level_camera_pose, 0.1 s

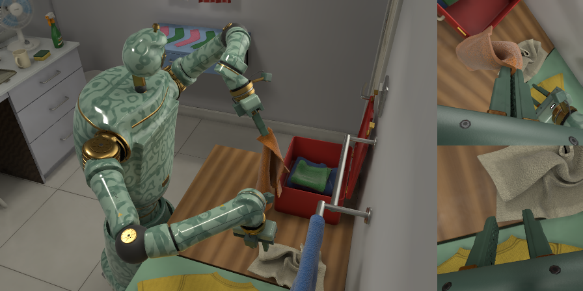R 80 914 711, 16 97 20, 93 -8 -37, 30. L 105 677 937, 44 86 -25, 18 -35 -92, 3. Base. Camera 1026, -2 61 79, 100 4 0
R520729428516597520593492463030 L526669484544586475518465408003 B500500500

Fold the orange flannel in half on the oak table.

L525666488542587475506470405001
